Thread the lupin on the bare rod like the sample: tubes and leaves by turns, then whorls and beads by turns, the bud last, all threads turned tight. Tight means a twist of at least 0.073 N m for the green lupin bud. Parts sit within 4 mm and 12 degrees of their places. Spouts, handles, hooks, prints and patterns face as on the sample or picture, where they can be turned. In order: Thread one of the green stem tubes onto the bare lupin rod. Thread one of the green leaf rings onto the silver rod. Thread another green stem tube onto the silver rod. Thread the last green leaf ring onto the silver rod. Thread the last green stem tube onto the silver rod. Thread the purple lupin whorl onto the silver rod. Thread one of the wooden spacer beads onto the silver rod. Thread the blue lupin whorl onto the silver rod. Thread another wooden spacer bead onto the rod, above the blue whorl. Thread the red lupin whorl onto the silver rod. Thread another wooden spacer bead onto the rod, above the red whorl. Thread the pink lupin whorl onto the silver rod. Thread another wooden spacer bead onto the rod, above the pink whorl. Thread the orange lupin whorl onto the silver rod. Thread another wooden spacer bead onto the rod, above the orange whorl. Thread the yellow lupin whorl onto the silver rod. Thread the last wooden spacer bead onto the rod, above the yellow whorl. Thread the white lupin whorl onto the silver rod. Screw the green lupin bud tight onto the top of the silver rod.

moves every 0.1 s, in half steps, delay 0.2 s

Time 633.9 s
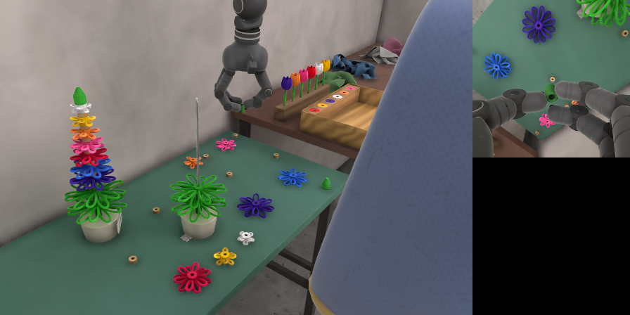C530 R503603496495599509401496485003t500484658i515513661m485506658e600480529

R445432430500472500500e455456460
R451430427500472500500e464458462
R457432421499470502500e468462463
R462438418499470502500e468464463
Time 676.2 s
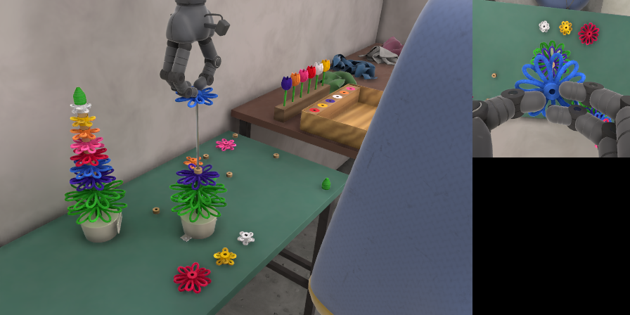C530 R479579455500600500441500419007t500482659i515518661m485505657e570463508

R501520498
R501536498502498504500e497518513
R501546498504498511500e503524520
R501552498507496520500e516532532
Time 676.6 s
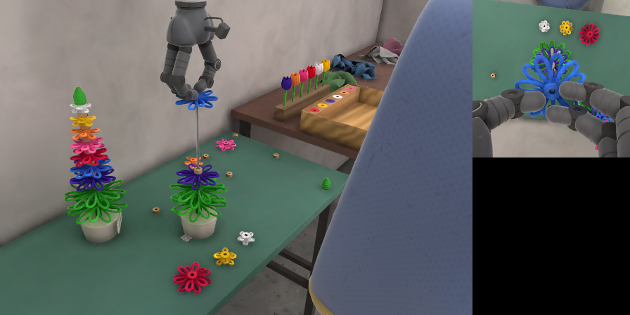C530 R479581456500600500442500419007t500482659i515518661m485505657e570465509

R504556498507496530500e528538542
R504558498509496535500
R504558498507496533500
R502566497506496525500
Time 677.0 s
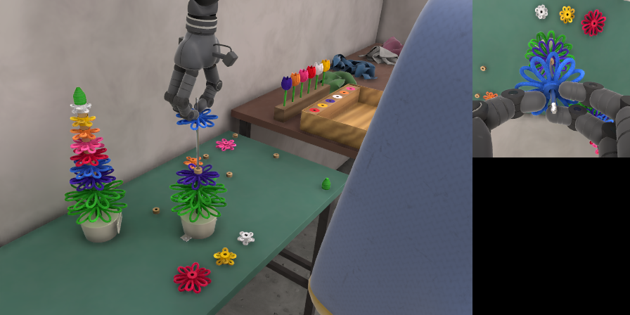C530 R479592456486599503444495417006t500482659i515518661m485505657e572470514

R502574497503496515500t500505498e494560534
R500576497501494508500e486558525
R500570497500494503500e483554522
R501550498e488540516
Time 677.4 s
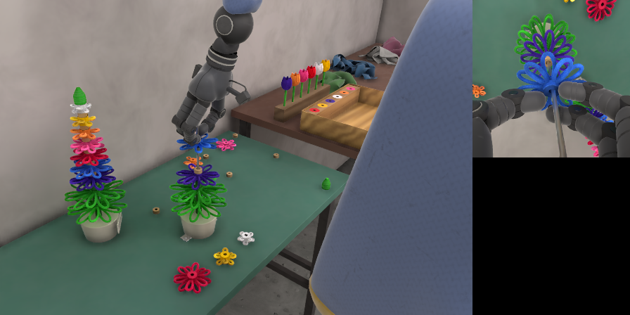C530 R479607456468595506448488415006t500482659i515517661m485505657e573481521

R500530497
R501512498
R501502498
hold
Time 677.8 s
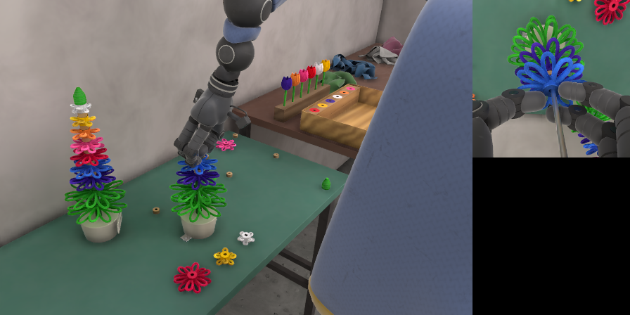C530 R479619456467594506450488414006t500482660i515517661m485505657e569489524

hold
R500498497500502500500
R500496497502506501500
R500496497502512501500
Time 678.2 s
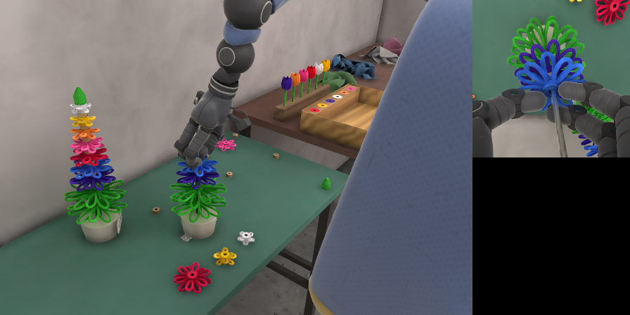C530 R479619456467594506450488414006t500482660i515517661m485505657e569490524

R501496498500520500500
R500498500500526500500
R500498500501530498500
R501498498501528498500
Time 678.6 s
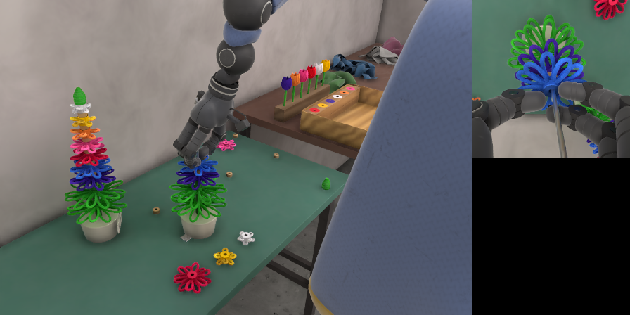C530 R479619456467594509443487419006t500482660i515517661m485505657e567489523

R500498497502522501500e478490483
R500498497502516501500
R501498498501510498500
hold
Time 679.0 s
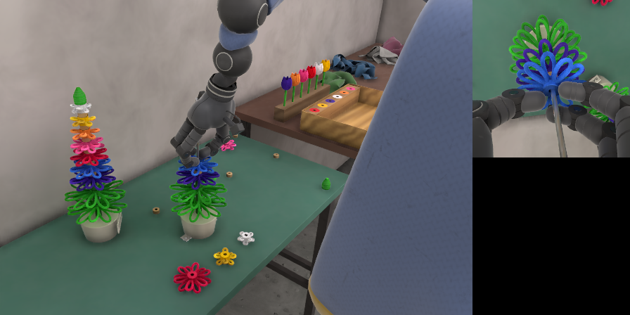C530 R479619456469594515428487432006t500482660i515517661m485505657e561486518

hold
R498496499t500504497i500493497
R498494499t500501499i500498499
R501488498t500499500i500501500m500501500
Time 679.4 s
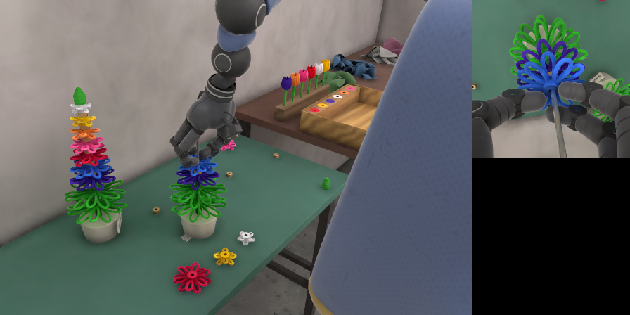C530 R479619456471594517424488436006t500482660i515517661m485505657e559486517

R501486498t500498500i500502500m500502500
R500486497t500496500i500504500m500504500
R498486496t500491500i500509500m500516502
Rt500494499i500506499m500516502
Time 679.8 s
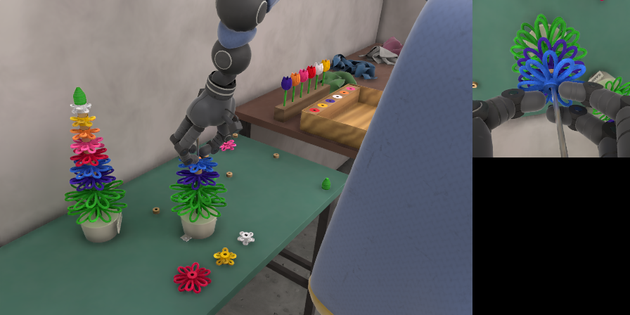C530 R479617456471594517425488435007t500482659i515518661m485505657e560484517

Ri500502499m500513502
R500498497
Ri500499500
hold
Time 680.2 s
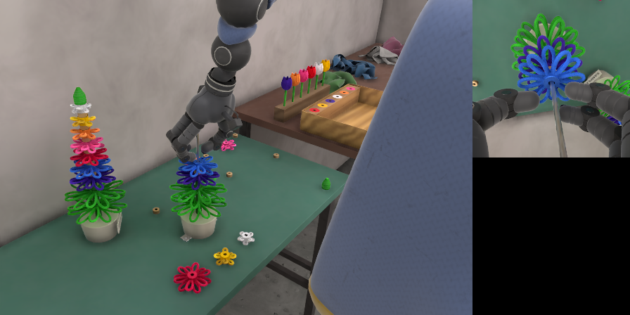C530 R479616456471594517425488435025t500475659i515525660m485521659e561483517

Rt500501500
hold
hold
hold
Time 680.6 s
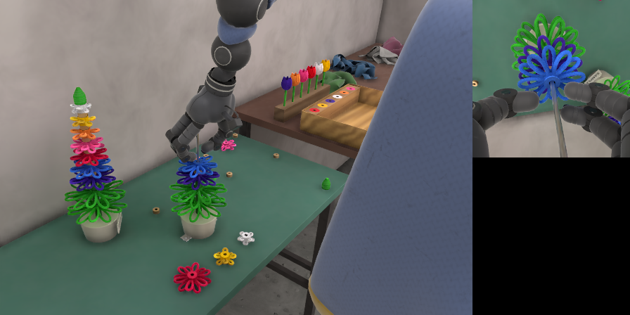C530 R479616456471594517425488435026t500475658i515524660m485523660e561483517

R507494488
R517488475t500502500i500499500m500499500
R527478455500498500500t500501500i500498500e499480489
R533470437498492499500t500502500e496470479
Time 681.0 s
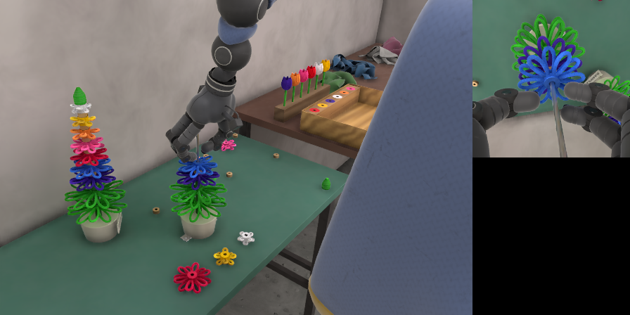C530 R480616456471594517425488435025t500475658i515524660m485523660e561483516

R521462417498480493500t500503499i500497499m500497499e488468473
R499458406496470489500t500500501i500499500m500500501e480474470
R470464408494466488500t500499500e466486466
R443472420494466488500i500501501m500501501e455498470
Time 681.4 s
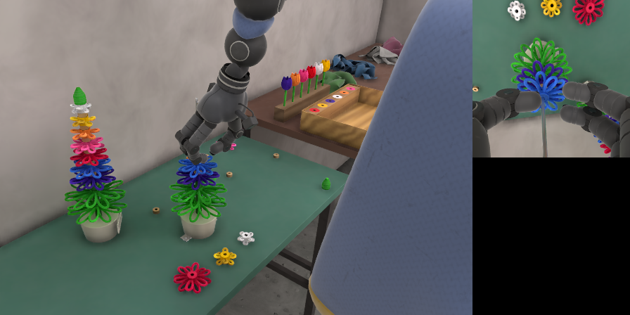C530 R486610443471595514430489430021t500477658i515522660m485522660e558476511

R419496451495466486500t500499500e449520478
R406520481497464488500e449538488
R407540509496464489500e452550496
R418556531497466490500
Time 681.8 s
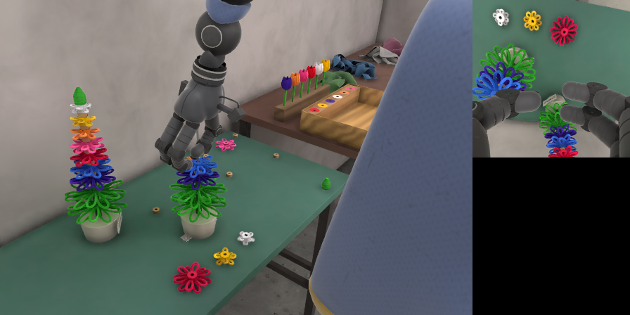C530 R475605427478597505449493415022t500477658i515522660m485522660e548475503

R435568548500466490500
R450576558500464490500
R464580566503464490500e475546506
R475580572505466491500e476540502
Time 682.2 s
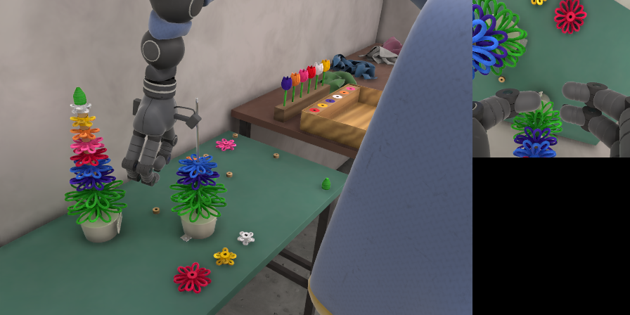C530 R457617432487599499473495404023t500476658i515522660m485522660e538486502

R483578571505466491500e477538500
R488578571505466491500e476538499
R491578574505468494500e479540501
R494574574504472495500e487540507
